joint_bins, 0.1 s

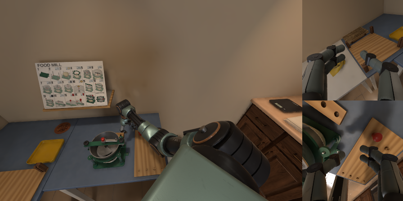R joints 30 11 67 10 -99 96, 561 -331 156, -4 0 -100, -18 -98 0, 31, tips 0 -25 145, 12 23 147, -12 23 147. L joints -18 11 128 -31 -52 109, 507 368 331, 84 43 -34, 29 -87 -39, 32, tips 0 25 145, 12 -24 147, -12 -24 147. Torso joints 892. Base. Head -48 40. Camera 109 -63 863, 51 -57 -64, -75 -66 0

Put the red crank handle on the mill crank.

126 133 126 133 133 127 98 128 125 128 128 131 128 128 131 128 128 128 128 128 128 128 66 128 128 128 128 128 128 128 128 128 128 128 128 128 128 128
